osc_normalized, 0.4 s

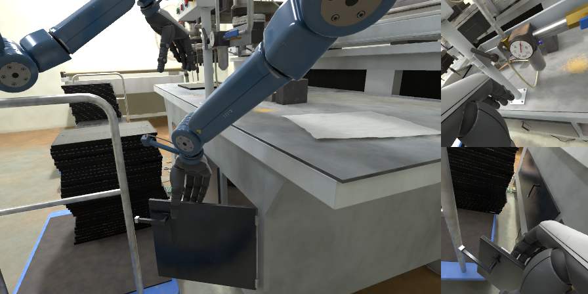R 556 78 566, -24 12 -96, 84 52 -15, 64, tips 21 24 176, 30 110 178, 6 109 178, -18 111 173, -39 113 155. L 793 257 970, 0 0 -100, -100 0 0, 136, tips 21 15 175, 30 -148 177, 6 -149 178, -18 -150 173, -40 -147 146. Camera 35 -461 978, 78 55 -30, 57 -82 -4

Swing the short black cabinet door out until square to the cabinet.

[-0.205, -0.248, -0.003, -0.030, -0.006, 0.335, 0.06, 0.000, 0.000, 0.000, 0.000, 0.000, 0.000, 0.000, 0.000, 0.000, 0.000, 0.000, 0.000, 0.000, 0.000, 0.000, 0.000, 0.000, 0.000, 0.000, 0.000, 0.000, -1.00, 0.000, 0.000, 0.000, 0.000, 0.000, 0.000, 0.000, 0.000, 0.000, 0.000, 0.000, 0.000, 0.000, 0.000, 0.000]
